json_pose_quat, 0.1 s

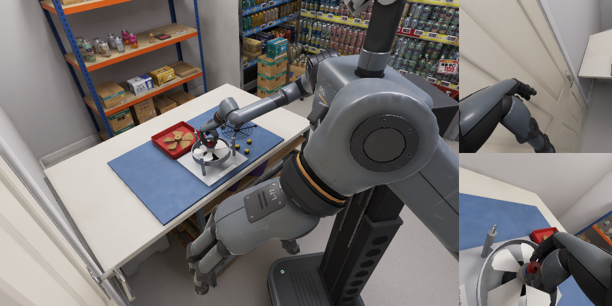R 466 -443 130, 0 2 -100, 93 -37 -1, 22, tips 17 25 123, 25 62 124, 6 64 125, -14 42 57. L 430 416 615, 0 0 -100, -100 0 0, 96, tips 17 13 122, 29 -106 123, 6 -107 125, -18 -107 121. Base. Camera 459 601 946, -6 -76 -65, -99 12 -5
{"right": {"position": [0.466, -0.443, 0.130], "rotation": [0.009, -0.826, -0.563, -0.004], "gripper": 0.022, "thumb": [0.017, 0.025, 0.123], "index": [0.025, 0.062, 0.124], "middle": [0.006, 0.064, 0.125], "ring": [-0.014, 0.042, 0.057]}, "left": {"position": [0.430, 0.416, 0.615], "rotation": [0.000, 0.707, -0.707, 0.000], "gripper": 0.096, "thumb": [0.017, 0.013, 0.122], "index": [0.029, -0.106, 0.123], "middle": [0.006, -0.107, 0.125], "ring": [-0.018, -0.107, 0.121]}, "base": [0.000, 0.000, 0.000]}

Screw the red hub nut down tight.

{"right": {"position": [0.466, -0.446, 0.131], "rotation": [0.003, -0.933, -0.359, -0.002], "gripper": 0.007, "thumb": [0.019, 0.043, 0.118], "index": [0.024, 0.053, 0.121], "middle": [0.006, 0.052, 0.120], "ring": [-0.013, 0.042, 0.057]}, "left": {"position": [0.429, 0.416, 0.616]}}
